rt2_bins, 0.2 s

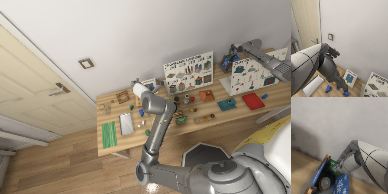R 686 -661 902, 11 5 -99, 93 -36 9, 0, tips 17 40 134, 18 58 136, 7 49 68, -11 47 60. L 607 223 1258, 45 -52 -72, -82 -55 -11, 104, tips 9 10 133, 25 -112 135, 6 -113 135, -11 -113 131. Base. Camera 193 363 1853, 50 -14 -86, -49 -86 -15

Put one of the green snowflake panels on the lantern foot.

0 128 128 128 128 128 128 236 128 125 128 128 131 127 128 128 131 128 127 132 128 128 128 128 128 128 0 128 128 128 128 128 128 128 128 128 128 128 128 128 128 128
